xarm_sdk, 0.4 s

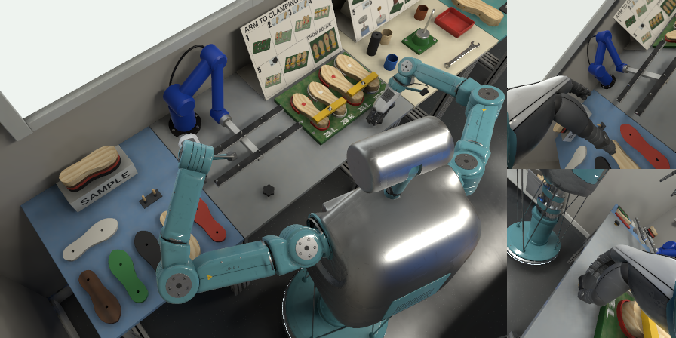R 471 -327 28, 0 0 -100, -24 97 0, 33, tips 15 23 124, 21 70 125, 4 70 125. L 399 389 331, 0 0 -100, -100 0 0, 96, tips 15 12 123, 21 -106 124, 4 -106 125. Base. Camera -197 484 1345, 44 -20 -88, -41 -91 0
right.set_servo_cartesian([470.6, -326.5, 27.6, -179.8, -0.2, -166.3])
right.set_gripper_position(288)
right.move_thumb(15.2, 22.7, 124.2)
right.move_index(21.1, 70.2, 125.0)
right.move_middle(4.1, 70.3, 125.2)
left.set_servo_cartesian([399.5, 389.1, 331.2, 179.9, 0.0, -90.0])
left.set_gripper_position(850)
left.move_thumb(15.2, 12.0, 123.1)
left.move_index(21.2, -105.7, 124.2)
left.move_middle(4.1, -106.2, 125.3)
base.move(0.0, 0.0, 0.0)

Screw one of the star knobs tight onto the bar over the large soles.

right.set_servo_cartesian([500.0, -327.9, 69.5, -179.8, -0.1, -179.7])
right.set_gripper_position(157)
right.move_thumb(18.2, 53.7, 114.2)
right.move_index(20.2, 51.8, 119.5)
right.move_middle(4.7, 59.8, 121.3)
left.set_servo_cartesian([399.3, 389.2, 331.3, 180.0, 0.0, -90.0])
base.move(0.1, 0.1, 0.0)
